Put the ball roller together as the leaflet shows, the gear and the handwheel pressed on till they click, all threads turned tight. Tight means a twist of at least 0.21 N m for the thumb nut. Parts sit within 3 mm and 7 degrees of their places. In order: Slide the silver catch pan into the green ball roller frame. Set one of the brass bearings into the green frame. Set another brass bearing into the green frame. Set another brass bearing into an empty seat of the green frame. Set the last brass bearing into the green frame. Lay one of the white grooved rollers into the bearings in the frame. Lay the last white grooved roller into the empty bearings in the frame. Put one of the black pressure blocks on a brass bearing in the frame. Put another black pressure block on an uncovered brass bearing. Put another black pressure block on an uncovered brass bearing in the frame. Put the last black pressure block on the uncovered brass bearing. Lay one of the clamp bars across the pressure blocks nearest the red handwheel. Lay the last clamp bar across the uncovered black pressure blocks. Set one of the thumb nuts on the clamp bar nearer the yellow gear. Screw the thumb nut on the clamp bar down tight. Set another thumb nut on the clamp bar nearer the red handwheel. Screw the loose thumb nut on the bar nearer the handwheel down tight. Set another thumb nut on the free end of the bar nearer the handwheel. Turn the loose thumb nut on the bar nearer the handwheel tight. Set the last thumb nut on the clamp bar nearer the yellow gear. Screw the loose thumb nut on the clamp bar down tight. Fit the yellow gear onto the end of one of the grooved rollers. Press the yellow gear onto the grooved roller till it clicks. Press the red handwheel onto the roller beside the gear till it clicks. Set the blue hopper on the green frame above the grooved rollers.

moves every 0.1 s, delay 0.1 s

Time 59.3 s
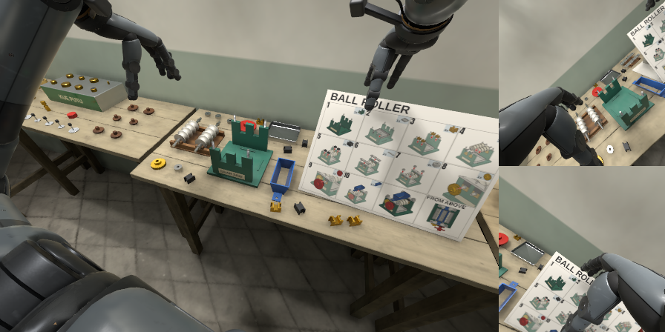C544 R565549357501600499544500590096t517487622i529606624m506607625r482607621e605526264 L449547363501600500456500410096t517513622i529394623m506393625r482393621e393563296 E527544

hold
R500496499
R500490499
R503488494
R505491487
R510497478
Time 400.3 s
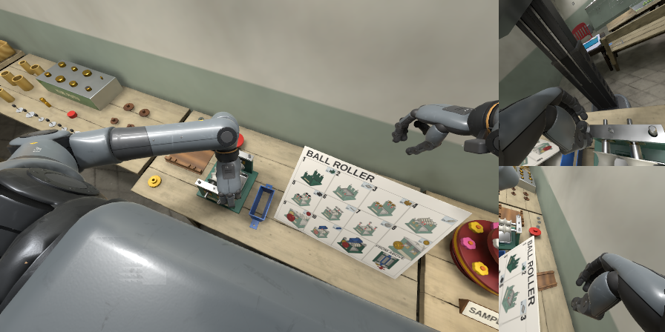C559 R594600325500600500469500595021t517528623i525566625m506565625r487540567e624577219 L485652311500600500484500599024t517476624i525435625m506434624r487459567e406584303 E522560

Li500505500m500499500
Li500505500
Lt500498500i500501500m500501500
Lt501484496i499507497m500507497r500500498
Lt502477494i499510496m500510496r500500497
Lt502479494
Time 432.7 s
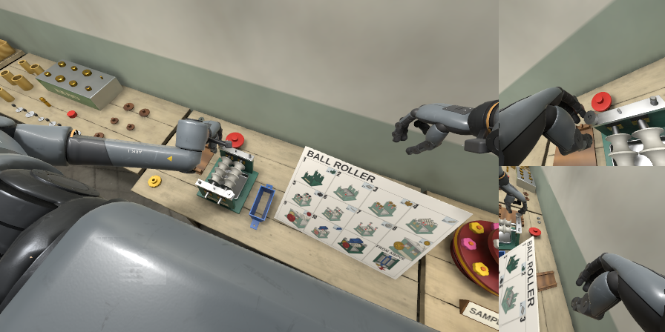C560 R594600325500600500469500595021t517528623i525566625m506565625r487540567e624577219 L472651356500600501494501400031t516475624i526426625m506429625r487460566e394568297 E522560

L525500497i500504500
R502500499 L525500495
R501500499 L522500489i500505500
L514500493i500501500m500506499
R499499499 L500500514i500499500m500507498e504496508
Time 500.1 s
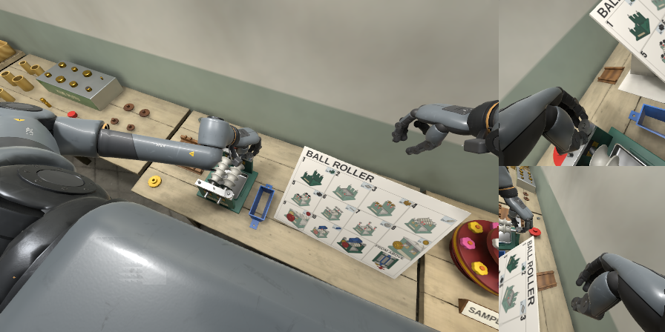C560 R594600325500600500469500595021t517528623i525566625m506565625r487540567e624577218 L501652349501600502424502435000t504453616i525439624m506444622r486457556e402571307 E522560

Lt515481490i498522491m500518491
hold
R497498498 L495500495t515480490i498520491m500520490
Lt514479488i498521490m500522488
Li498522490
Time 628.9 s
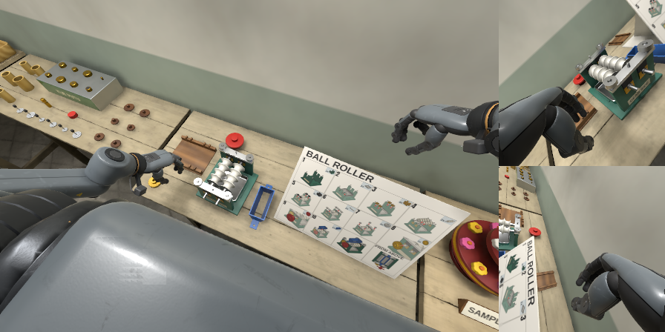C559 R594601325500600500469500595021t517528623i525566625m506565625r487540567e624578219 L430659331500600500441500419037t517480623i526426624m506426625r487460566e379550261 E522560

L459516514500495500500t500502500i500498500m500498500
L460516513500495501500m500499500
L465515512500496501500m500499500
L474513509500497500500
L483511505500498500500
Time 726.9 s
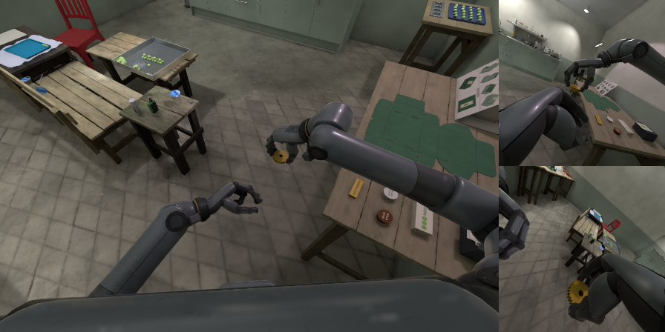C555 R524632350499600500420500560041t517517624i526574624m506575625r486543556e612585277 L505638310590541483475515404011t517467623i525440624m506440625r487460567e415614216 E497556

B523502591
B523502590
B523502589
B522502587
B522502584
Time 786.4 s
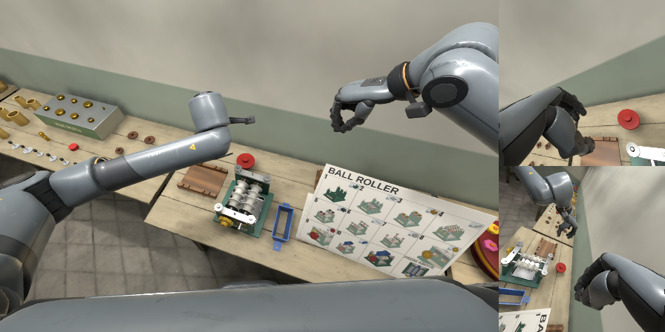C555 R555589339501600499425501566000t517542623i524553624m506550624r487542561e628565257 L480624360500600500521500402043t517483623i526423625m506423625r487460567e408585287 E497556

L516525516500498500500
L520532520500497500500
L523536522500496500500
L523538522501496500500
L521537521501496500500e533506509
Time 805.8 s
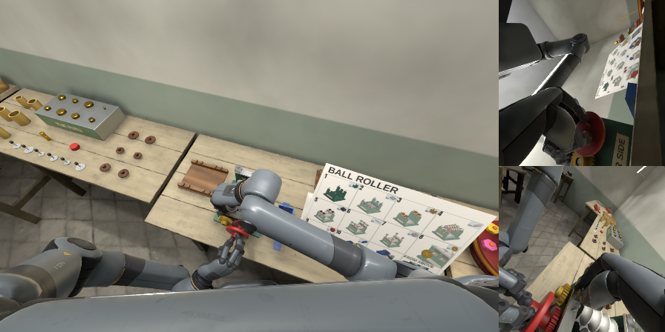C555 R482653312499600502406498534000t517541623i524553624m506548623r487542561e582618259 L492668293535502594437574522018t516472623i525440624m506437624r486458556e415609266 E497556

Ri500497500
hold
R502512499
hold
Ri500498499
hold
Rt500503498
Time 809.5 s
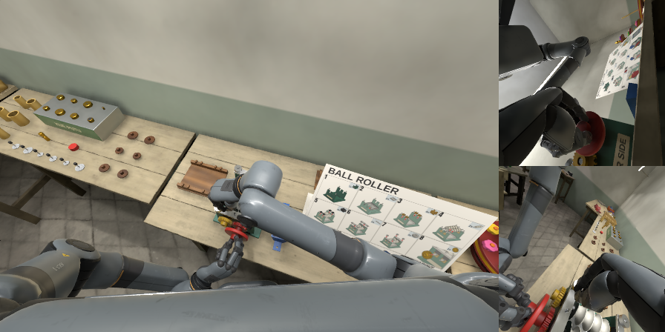C555 R483643310500600500406500534000t517541623i524552625m506549624r487542561e581617260 L491668291534501594437574522019t517473623i525439624m506436625r486458556e414609263 E497556

R514493498501499499500t500498500i500502500m500505500r500499504 L500500500t500499500m500500499
R518498497501499498500t500492500i501508500m500510500r500499505 L500500500t500499500m500499500
R520501497t500495500i500504500m500506500 L499500498
R520502497501499499500t500491501i501508500m500509501r500500502 L497500493t500505499i501493500m500494500r500500501
R519502497501499499500t500496501i500504501m500504501r500500501 L496500487t500502499i501494500m500497500r500501503
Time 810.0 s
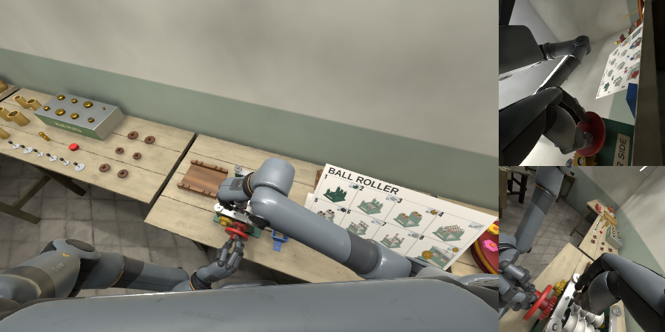C555 R491641309502600501405501533006t517535623i524558624m506557624r487540566e589615257 L491668290534501594437574522022t517474624i525437624m506434625r486458556e414609263 E497556

R519502496501500498500t500493500i501507500m500507500 L494499483t500507500i501489500m500493500r500501505
R520502496501500498500t500498500i500503500m500503500 L493498481t500502500i500496500m500498500r500502506
R519502497501499498500t500495500i501506500m500506500e513495488 L493496481t500507500i501493500m500493499r500501506
R519502497t500498500i500503500m500502500 L493495481t500502500i500498500m500498499r500501505
R519502497501499499500t500494500i501506500m500506500 L492492478t500507500i501493500m500493500
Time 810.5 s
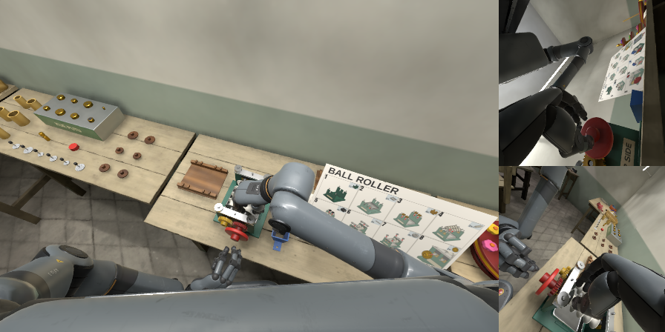C555 R503643308505600503405503531022t517528623i525566625m506566624r487540567e596611251 L487666280534501594437574522040t517482623i526426624m506425624r487460564e410609260 E497556

R520503497501499498500t500498500i500502500m500502500 L491489476t500503500i500497500m500498500r500500502
R519504497t500494500i501506500m500507500 L492489479t500508500i501493500m500493500
R519504497501500499500t500498500i500502500m500502500 L494492483t500509500i501491500m500491500r500500501
R519505497501499498500t500493500i501506500m500507500 L497496491t500507500
R519507497t500497500i500502500m500502500
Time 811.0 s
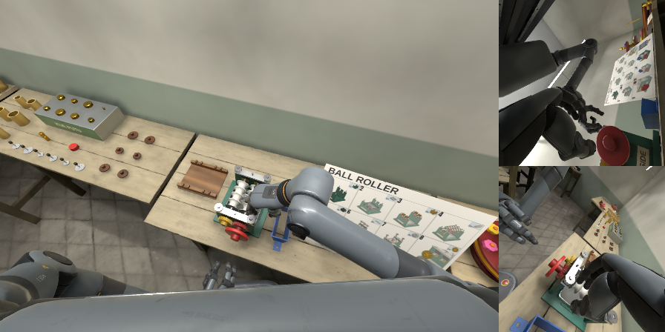C555 R514645307507600506405505530033t517522623i526572625m506572625r487540567e605606245 L484662270534501594437574522060t517491623i527415624m506415624r487460567e406607257 E497556

R518509498501499499500t500493500i501507500m500506500 L500500500
R517509498501500499500t500498500i500502500m500501500
R516511497501500498500t500493500i501507500m500506500
R514513497501499498500t500498500i500501500m500502500
R513514498t500493500i501507500m500507500
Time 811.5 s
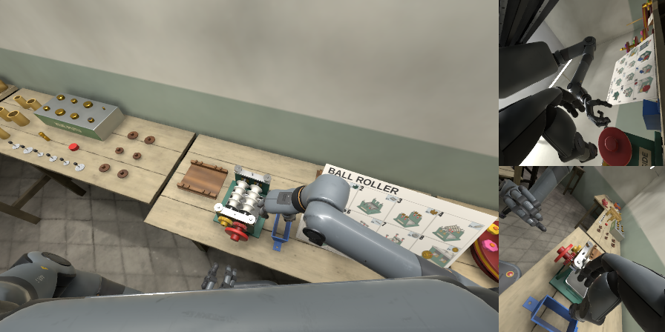C555 R522650305510599507405507530046t517515623i526579625m506578625r487540567e610601240 L484662270534501594437574522062t517492623i527414624m506414624r487460567e406607257 E497556

R512516498501500499500t500498500i500501500m500502500
R510517499501499498500t500493500i501506500m500507500
R508518498501499498500t500498500i500501500m500502500
R507519499t500493500i501507500m500507500
R505519499501500499500t500498500i500502500m500501500
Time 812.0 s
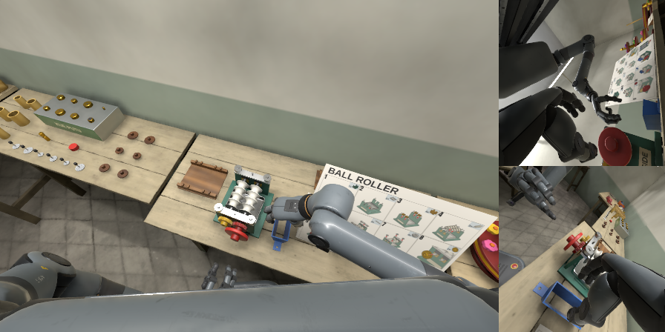C555 R528659305512599509405509529058t517509623i527584625m506585625r487540567e612599236 L484662270534501594437574522062t517492623i527414624m506414624r487460567e406607257 E497556

R503519499501499499500t500493500i501507500m500506500
R502520499501499498500t500498500i500502500m500502500
R501518500t500495500i500505500m500505500
R500514500
R500508500m500503500
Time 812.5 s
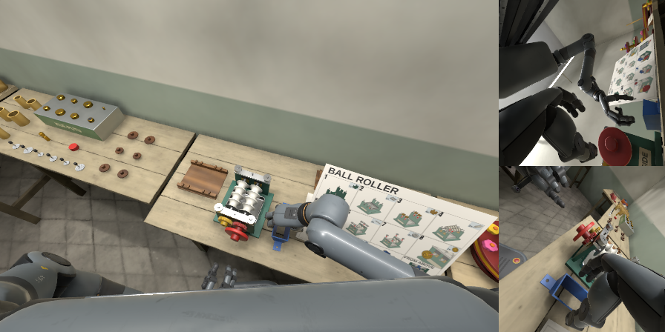C555 R529670305514598510405511528072t517503623i528591625m506591625r487540567e610601236 L484662270534501594437574522062t517492623i527414624m506414624r487460567e406607257 E497556

R500503500
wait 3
R500500500
hold
hold
R501500501
hold
hold
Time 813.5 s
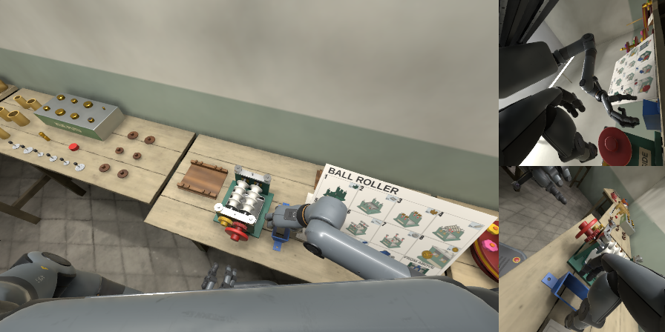C555 R530671305514598511405510528074t516501623i528592625m506592625r487540567e610601236 L484662270534501594437574522062t517492623i527414624m506414624r487460567e406607257 E497556

hold
R498502502
R497506505501499501500
R497509506
R497511505500500501500t500502500i500498500m500498500
R498514502500500501500t500504500i500499500
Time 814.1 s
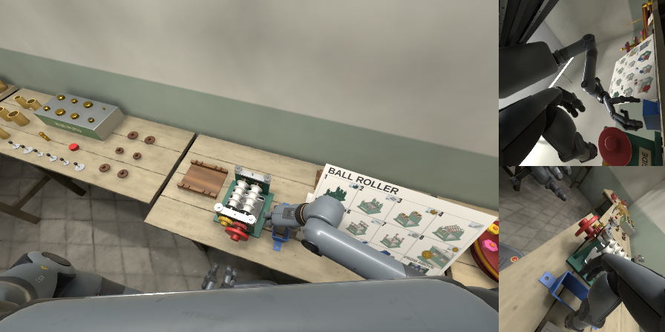C555 R528675307513599511404509527073t517502623i528591625m506592625r487540567e608603237 L484662270534501594437574522062t517492623i527414624m506414624r487460567e406607257 E497556

R500516500t501510501i500497500m500496500r500500498
R501513500t500502500i500497500r500500501
R500509500t500507500i500496500m500496500r500500499e495504497
Rt500497500i500499500m500499500r500500501
hold
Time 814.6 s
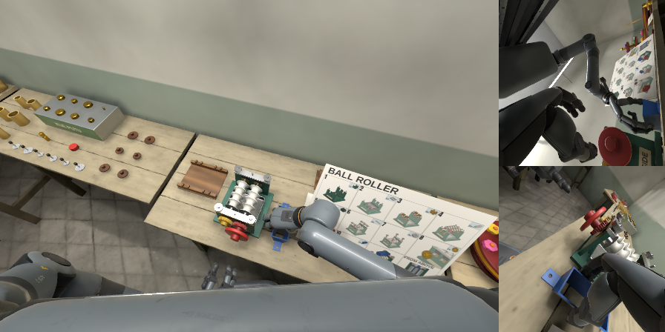C555 R528681307512599512404509527063t517508624i527588625m506588625r487540566e606605237 L484662270534501594437574522062t517492623i527414624m506414624r487460567e406607257 E497556

Rt500496500
Rt500503500i500496500m500495500
Rt500503500
Rt500503500m500495500
Rt500503500i500496500m500495500
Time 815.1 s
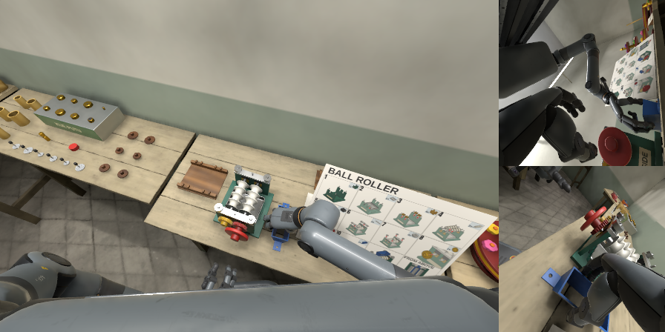C555 R528680307512599512404509527058t517509624i527584625m506583625r487540567e606605237 L484662270534501594437574522062t517492623i527414624m506414624r487460567e406607257 E497556

Ri500496500m500495500
Rt500503500i500496500m500495500
Rt500503500i500495500m500495500
Rt500504500i500495500m500495500
Rt500499500i500495500m500500499
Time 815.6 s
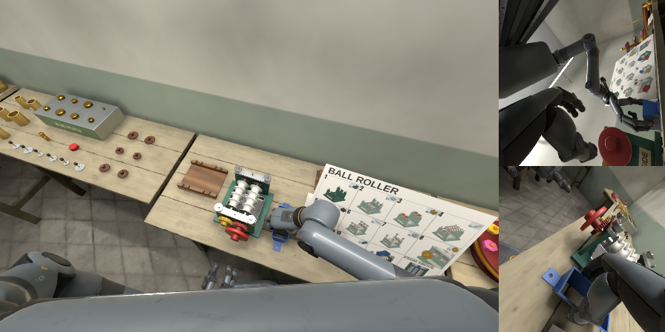C555 R528680307512599512404509527049t517511624i526577625m506577625r487540567e606605237 L484662270534501594437574522062t517492623i527414624m506414624r487460567e406607257 E497556

Ri499495500m500501500
Rt500504499i500498499m500497499
Rt501515499i500494499m500492499r500500498
Rt501524496i499491498m500488497r500500497
R500500500t501524496i499489498m500488497
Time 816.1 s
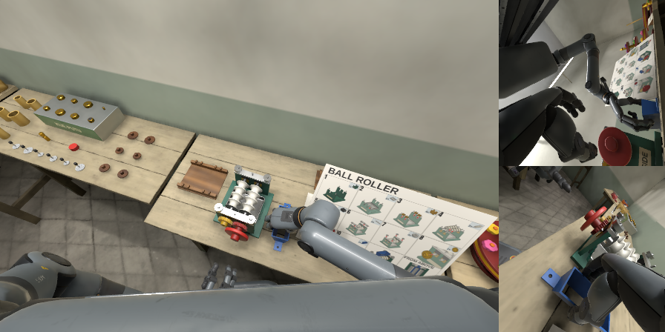C555 R528681307512599512404509527045t517514623i526575625m506576625r487540565e606605237 L484662270534501594437574522062t517492623i527414624m506414624r487460567e406607257 E497556

Rt501524496i499487498m500486497r500500497
Ri499486498m500486496r500500497
R500500500
Rt502523496r500500497
hold
R500494500
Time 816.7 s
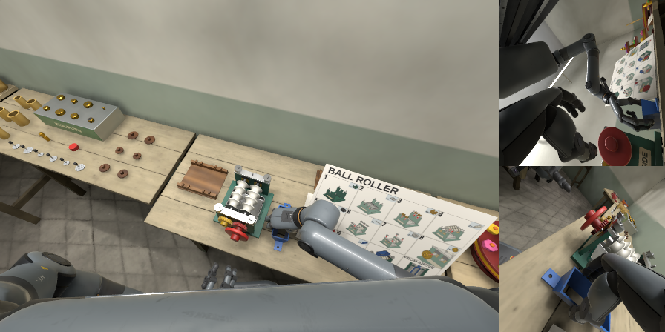C555 R528681307512599512404509527044t517514623i526574625m506575625r487540560e606605237 L484662270534501594437574522062t517492623i527414624m506414624r487460567e406607257 E497556

R500483500i499488497r500501498
R500470499501501501500
R500458499
R499452500501501501500r500501498
R497451501501501501500
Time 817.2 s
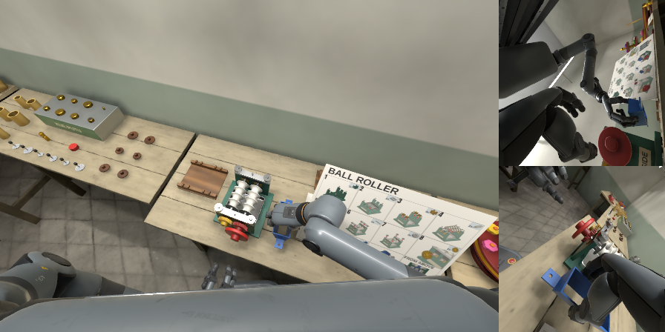C555 R528665307511599513404507528044t517514623i526574624m506575625r487541558e611600236 L484662270534501594437574522062t517492623i527414624m506414624r487460567e406607257 E497556

R493455503501501501500
R488460506500501501500
R480467511500501502500
R471475515501501502500
R464483519501502501500e472525530
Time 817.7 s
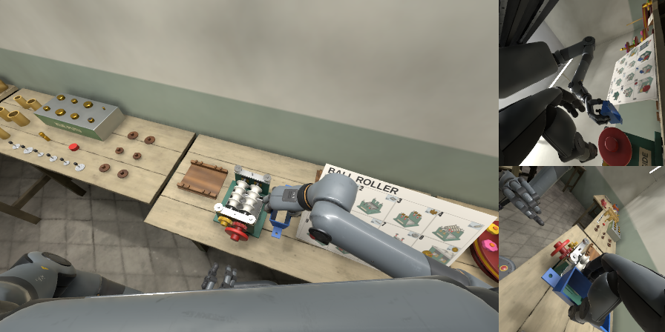C555 R519643311508599514405504530044t517514623i526574624m506575625r487542556e608603245 L484662270534501594437574522062t517492623i527414624m506414624r487460567e406607257 E497556

R459490522501502501500e465526533
R457494522
R459496521501501501500
R466498517501501502500
R476502512 L500500500
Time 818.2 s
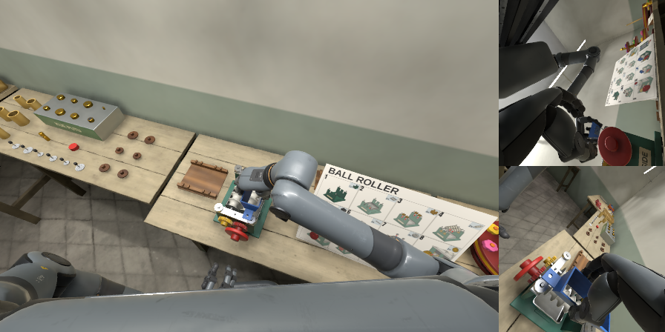C555 R499639321508599515405502533044t517514623i526574624m506575625r487542556e590613262 L484662270534501594437574522062t517492623i527414624m506414624r487460567e406607257 E497556

R486507507
R493511503
R498510501
R500506500
hold
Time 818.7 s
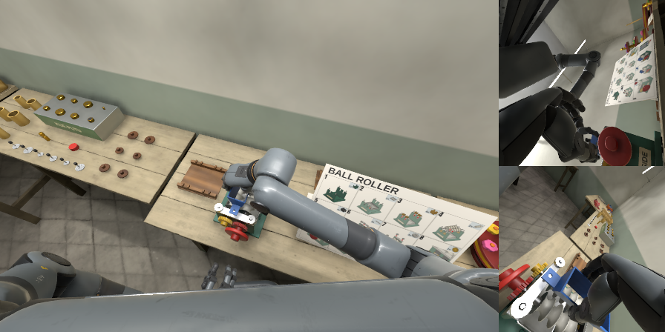C555 R493643324506599515405501533044t517514623i526574624m506575625r487542556e587614263 L484662270534501594437574522062t517492623i527414624m506414624r487460567e406607257 E497556

hold
Rt503524496m500486496r500501500
hold
hold
R500501500
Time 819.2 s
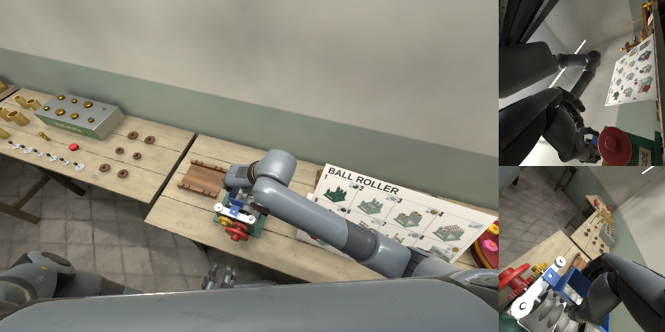C555 R493643324506599515405501533044t517514623i526574624m506575625r486543556e587614263 L484662270534501594437574522062t517492623i527414624m506414624r487460567e406607257 E497556

R500503500501501501500
R500505499
R501505499501500501500
R501504500
R500503500
